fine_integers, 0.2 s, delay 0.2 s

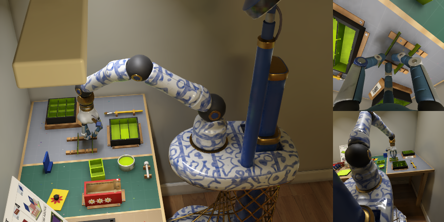R 553 -173 61, -1 -1 -100, 100 1 -1, 16, tips 0 -16 147, 14 8 146, -14 8 147. Base. Camera 423 1366 1331, -11 -79 -60, -99 13 1
55336,-17278,6085,-22128,-22268,148,1646,0,-1636,14681,1379,826,14633,-1409,812,14656,0,0,0

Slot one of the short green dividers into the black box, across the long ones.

55268,-17249,3663,-22173,-22311,75,1675,0,-1707,14699,1378,871,14676,-1424,811,14653,20,2,4
